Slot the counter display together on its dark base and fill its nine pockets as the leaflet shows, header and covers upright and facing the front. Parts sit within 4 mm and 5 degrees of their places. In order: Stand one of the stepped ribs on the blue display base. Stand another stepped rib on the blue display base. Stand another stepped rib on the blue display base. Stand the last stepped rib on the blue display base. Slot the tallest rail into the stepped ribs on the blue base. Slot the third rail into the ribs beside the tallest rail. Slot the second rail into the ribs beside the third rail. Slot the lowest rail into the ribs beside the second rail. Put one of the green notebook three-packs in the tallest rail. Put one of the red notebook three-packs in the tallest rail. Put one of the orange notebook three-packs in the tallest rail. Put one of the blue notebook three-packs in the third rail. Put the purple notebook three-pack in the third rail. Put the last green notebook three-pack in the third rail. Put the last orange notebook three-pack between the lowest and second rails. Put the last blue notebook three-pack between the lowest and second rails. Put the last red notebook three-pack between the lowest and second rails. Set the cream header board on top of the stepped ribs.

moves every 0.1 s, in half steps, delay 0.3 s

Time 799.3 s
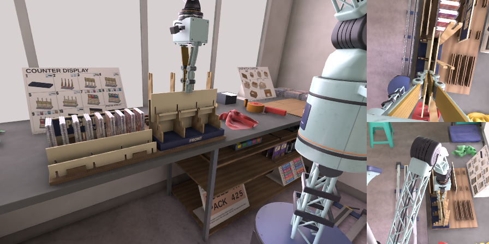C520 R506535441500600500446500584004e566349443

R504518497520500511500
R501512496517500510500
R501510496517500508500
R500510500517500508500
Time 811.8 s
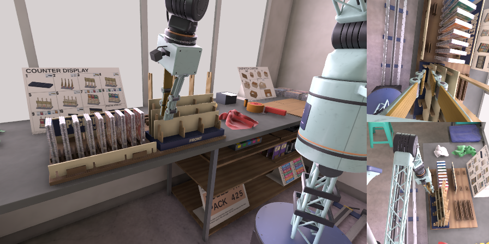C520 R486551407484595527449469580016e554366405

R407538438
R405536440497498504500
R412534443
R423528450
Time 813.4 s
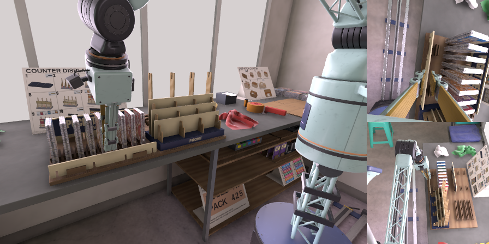C520 R447566379484596525448471580016e535399390

R495528507
R497516504
R500506502
hold
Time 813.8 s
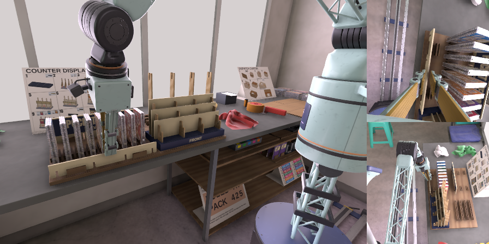C520 R446572381484596525448471580016e533403390

hold
R500500500500500500484
hold
hold
hold
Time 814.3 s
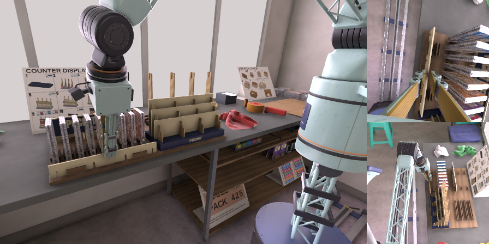C520 R446573381484596525448471580016e532404390

hold
hold
R500496500
R500478500
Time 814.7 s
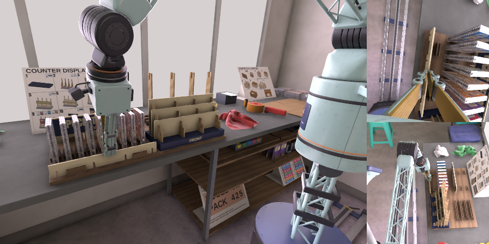C520 R446573381484596525448471580004e532404390

R500452500498500498500
R500422502491500493500
R501406508485500490500
R519416518482500488500
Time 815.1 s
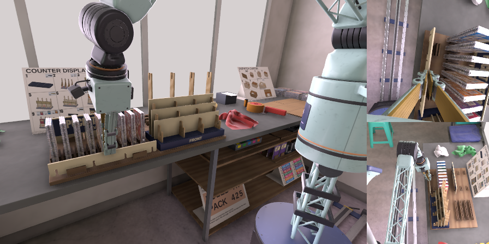C520 R446571381484596524448471581004e532403391

R538438529487500490500
R562468542493500493500
R580486554
R591498559
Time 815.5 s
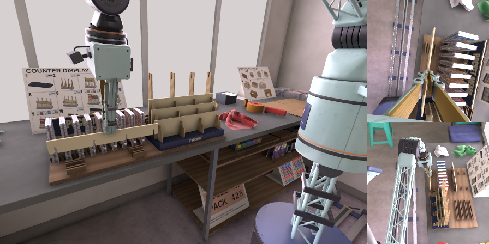C520 R448554383489598515447481583004e537391398

R593500558
R593500560
R593500560501502494500
R593500560
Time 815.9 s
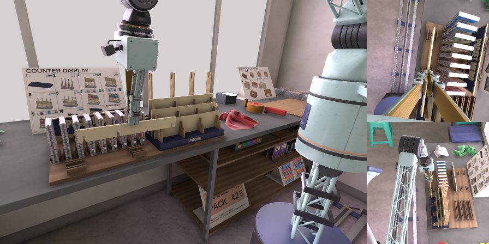C520 R465551394489599513446483583004e544378406

R591500559
R591500560
R591500560
R593500558
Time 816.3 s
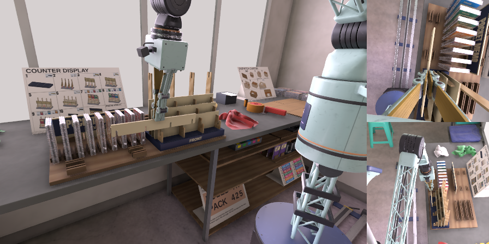C520 R484552406490599512447484583004e550368412

R591502559
R578506558
R561510552
R536512542
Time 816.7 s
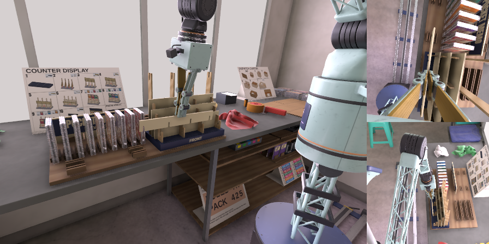C520 R502552419490599512447484583004e556360419

R516512528
R502508514
hold
R500498500
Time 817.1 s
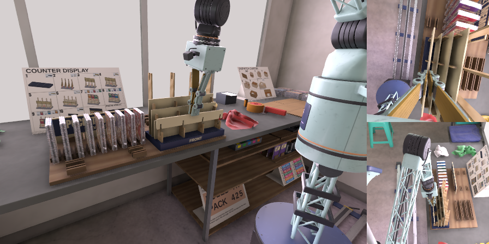C520 R513553429491599512447485583004e557357425

hold
R500500502
R499504504496500499500
R497508504494500497500
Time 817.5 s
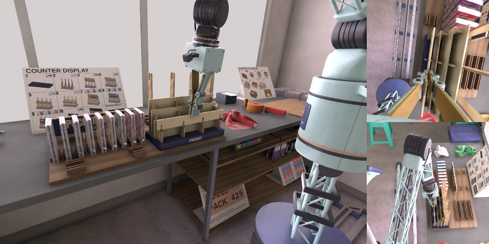C520 R513554430492599513447484583004e556358425

R497514506491500495500
R497522504491500495500
R499528504496500499500
R500528502
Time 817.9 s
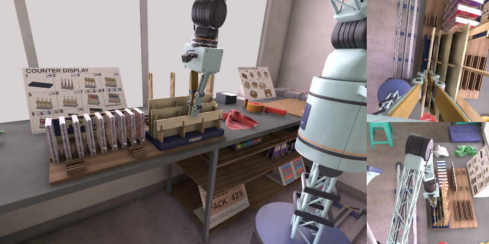C520 R513555430493599511447487584004e556359427

R502520500506500503500
R500514500509500505500
R500510500511500507500
R500508500511500507500
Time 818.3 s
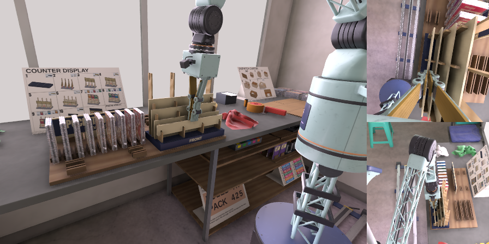C520 R513560431495600508446490584004e551363429

R500508500511500505500
R500514500513500504500
R500516500513500506500
R500516500513500508500
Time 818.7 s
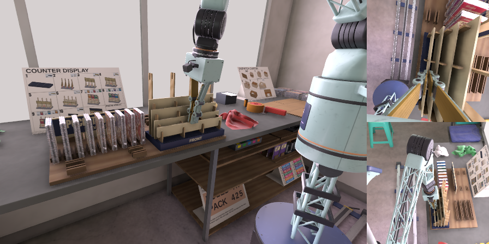C520 R513562431490598514447483583004e550365425

R500516500511500507500
R500514500509500505500
hold
hold
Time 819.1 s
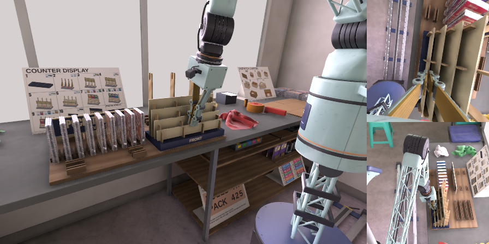C520 R513566430485596522448473581004e549368418

R498508502500500500500
hold
hold
R498508502500500500510
